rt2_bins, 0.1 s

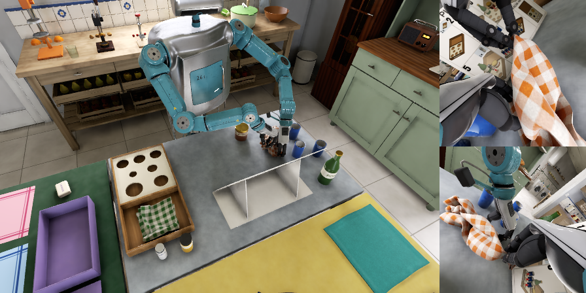R 520 54 107, 0 0 -100, 69 73 0, 0, tips 15 35 126, 22 48 125, 4 48 125. L 538 151 17, -1 2 -100, -74 67 2, 46, tips 15 -17 124, 22 -77 125, 4 -77 125. Base. Camera 973 -640 928, -52 45 -73, 64 77 2

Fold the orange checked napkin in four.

0 128 128 128 128 128 128 255 128 128 128 128 128 128 128 128 128 128 128 127 128 128 128 132 128 128 128 128 128 128 128 128 128 128 128 128
